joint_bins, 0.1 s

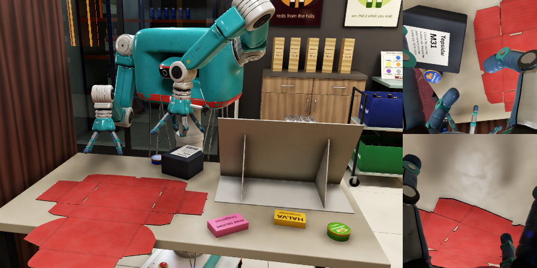R joints 8 6 -18 123 10 -115 -64, 354 -183 73, 18 9 -98, 1 100 10, 126, tips 0 -73 123, 96 0 109, 0 73 123, -96 0 109. L joints 110 43 -116 127 90 -44 -33, 321 119 177, 0 -9 -100, 66 75 -7, 43, tips 0 28 112, 90 0 114, 0 -28 111, -93 0 111. Torso joints 500. Base. Camera 1286 644 535, -86 -39 -31, -42 91 1

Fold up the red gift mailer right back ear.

139 129 131 113 135 128 122 245 128 135 128 128 128 128 128 121 129 128 128 128 123 127 125 124 124 129 133 86 128 128 128 128 128 128 128 128 128 128 128 128 128 126 128 128
